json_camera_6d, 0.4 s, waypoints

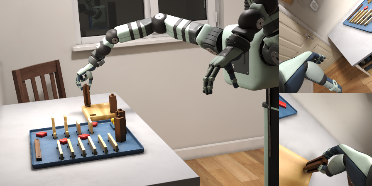R -252 -26 2156, 6 97 22, -100 5 5, 17, tips 12 24 104, 20 53 105, 5 54 104, -9 36 47. L 230 -16 1310, 7 97 22, 91 -15 38, 81, tips 13 10 103, 18 -89 104, 3 -89 105, -11 -90 102. Base. Camera 554, -7 -97 -22
{"right": {"position": [-0.252, -0.026, 2.156], "rotation": [-0.034, 0.219, -0.975, -0.998, 0.046, 0.045], "gripper": 0.017, "thumb": [0.012, 0.024, 0.104], "index": [0.020, 0.053, 0.105], "middle": [0.005, 0.054, 0.104], "ring": [-0.009, 0.036, 0.047]}, "left": {"position": [0.230, -0.016, 1.310], "rotation": [-0.407, -0.174, 0.897, 0.911, -0.150, 0.384], "gripper": 0.081, "thumb": [0.013, 0.010, 0.103], "index": [0.018, -0.089, 0.104], "middle": [0.003, -0.089, 0.105], "ring": [-0.011, -0.090, 0.102]}, "base": [0.000, 0.000, 0.000]}

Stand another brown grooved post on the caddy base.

{"right": {"position": [-0.253, -0.025, 2.159], "rotation": [0.072, 0.211, -0.975, -0.997, 0.055, -0.062], "gripper": 0.002, "thumb": [0.013, 0.040, 0.099], "index": [0.019, 0.044, 0.102], "middle": [0.005, 0.047, 0.101], "ring": [-0.009, 0.036, 0.047]}, "left": {"position": [0.230, -0.016, 1.310], "rotation": [-0.407, -0.176, 0.897, 0.911, -0.150, 0.384], "gripper": 0.081, "thumb": [0.013, 0.010, 0.103], "index": [0.018, -0.089, 0.104], "middle": [0.003, -0.089, 0.105], "ring": [-0.011, -0.090, 0.102]}, "base": [0.000, 0.000, 0.000]}
